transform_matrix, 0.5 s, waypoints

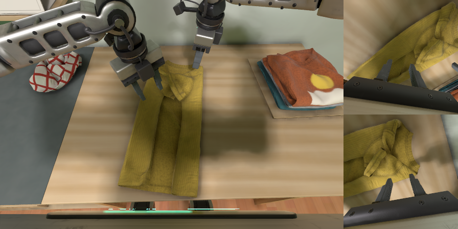R 553 -84 888, 5 9 -99, 97 -23 3, 46. L 414 59 896, -2 -19 -98, 55 -82 15, 46. Base. Head 0 58. Camera 109 0 1255, 53 0 -85, 0 -100 0
right matrix: 0.222 0.973 0.053 0.553 0.970 -0.226 0.089 -0.084 0.099 0.032 -0.995 0.888; gripper: 0.046
left matrix: 0.834 0.551 -0.018 0.414 0.539 -0.821 -0.190 0.059 -0.119 0.149 -0.982 0.896; gripper: 0.046
base: 0.000 0.000 0.000
head: -0.001 1.011

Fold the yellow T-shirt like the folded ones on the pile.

right matrix: 0.145 0.989 0.020 0.557 0.981 -0.146 0.130 -0.092 0.132 0.001 -0.991 0.879
left matrix: 0.416 0.909 -0.019 0.517 0.898 -0.414 -0.149 0.066 -0.143 0.045 -0.989 0.889
